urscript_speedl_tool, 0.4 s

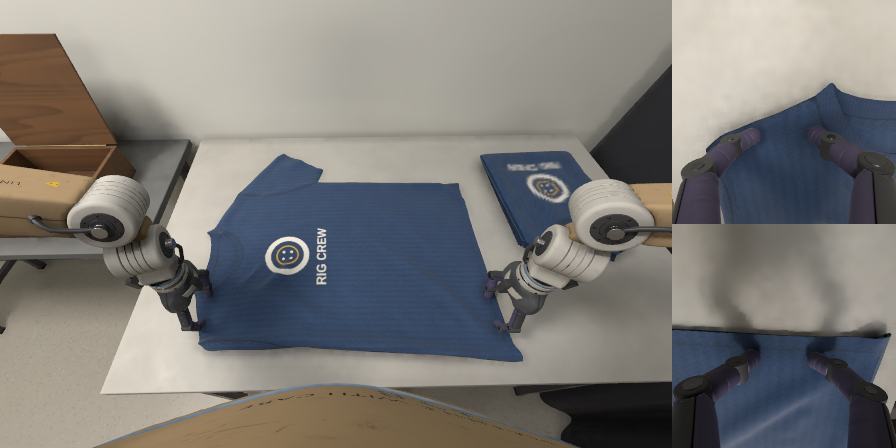R 332 585 199, 0 100 1, 1 1 -100, 45, tips 0 -31 146, 0 30 146. L -279 585 202, 0 100 0, -1 0 100, 45, tips 0 31 146, 0 -31 147. Base. Head 0 54. Camera 605, 0 81 58, 100 0 0

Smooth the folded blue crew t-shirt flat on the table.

speedl(in_tool([-0.002, -0.001, 0.011, 0.00, 0.00, 0.00]), a=5) # right
rq_move(164) # right
set_thumb([0.000, 0.000, 0.000]) # right
set_index([0.000, 0.000, 0.000]) # right
speedl(in_tool([0.000, 0.000, 0.013, 0.00, 0.00, 0.00]), a=5) # left
rq_move(164) # left
set_thumb([0.000, 0.000, 0.000]) # left
set_index([0.000, 0.000, 0.000]) # left
set_base([0.000, 0.000, 0.000])
set_head([0.00, 0.00])
